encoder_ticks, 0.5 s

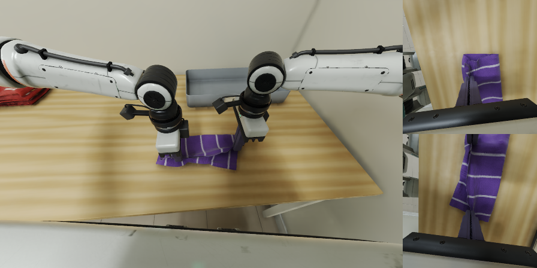R joints 99 33 -100 111 95 -82 -19, 400 -105 37, 0 0 -100, 99 13 0, 2. L joints 102 31 -104 120 95 -78 5, 353 90 30, 0 -1 -100, 99 12 0, 2. Torso joints 273. Base. Head 3 53. Camera 144 4 434, 60 3 -80, 5 -100 0
3172,2418,906,3316,3130,1112,1828,2,3206,2401,864,3417,3129,1163,2100,2,273,0,0,2048,2082,2648

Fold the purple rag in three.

3166,2422,901,3332,3119,1118,1841,0,3198,2396,856,3435,3112,1169,2126,16,273,0,0,2048,2082,2647
